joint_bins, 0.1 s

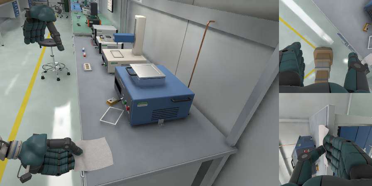R joints -31 9 113 -54 -41 -106, 350 -499 817, 65 -65 -39, -28 27 -92, 0, tips 0 -11 182, 43 7 184, 14 7 184, -14 7 184, -43 7 184. L joints 85 -8 35 14 -112 121, 644 -63 1102, 0 0 -100, 0 -100 0, 156, tips 0 97 180, 43 -93 183, 14 -93 183, -14 -93 183, -43 -93 183. Torso joints 562. Camera 39 -860 1388, 80 31 -52, 43 -90 11

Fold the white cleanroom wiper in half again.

130 136 136 154 114 111 0 128 128 128 128 128 128 128 128 128 128 128 128 128 128 128 128 128 128 128 128 128 255 128 128 128 128 128 128 128 128 128 128 128 128 128 128 128 128
